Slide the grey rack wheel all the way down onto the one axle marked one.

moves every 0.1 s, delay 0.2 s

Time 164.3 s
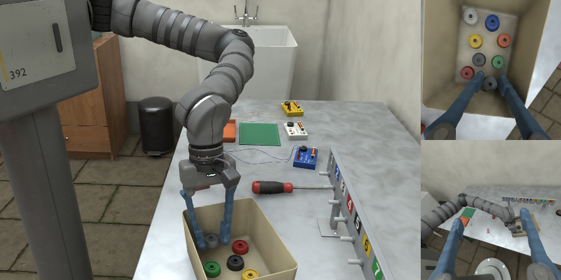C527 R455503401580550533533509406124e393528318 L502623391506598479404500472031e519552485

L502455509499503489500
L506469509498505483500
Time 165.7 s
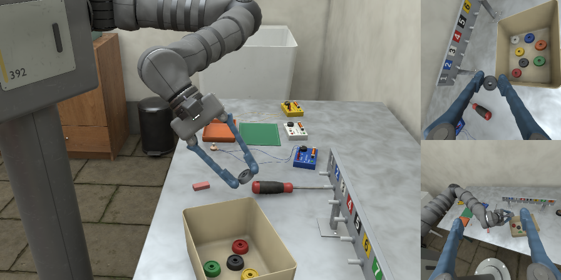C527 R455503401580550533533509406124e393528318 L520598403563571468423562487031e522540494

L535504515502502475500
L534505515503502475500
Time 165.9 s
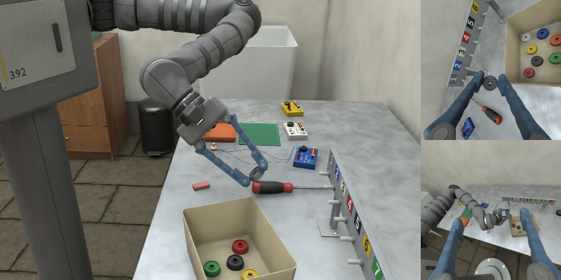C527 R455503401580550533533509406124e393528318 L527599406573559467435575489031e523542497

L534506514503501475500
L532507513504500475500
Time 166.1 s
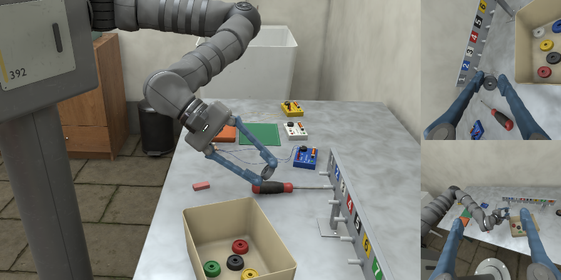C527 R455503401580550533533509406124e393528318 L533599408581549467446583491031e522545499

L530507512504500475500
L528507511504499475500
